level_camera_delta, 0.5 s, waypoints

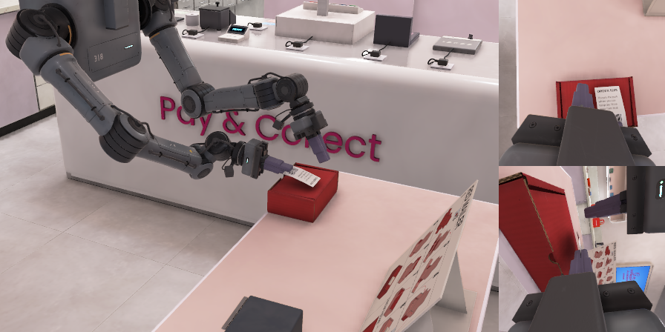R 106 696 1457, 89 14 -43, 13 -99 -6, 0. L 205 671 1482, 42 84 -34, -63 0 -78, 0. Base. Camera 795, 0 43 90, 100 -1 0

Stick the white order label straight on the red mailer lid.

R499519502500500500499 L478527445504509505501 B500500500
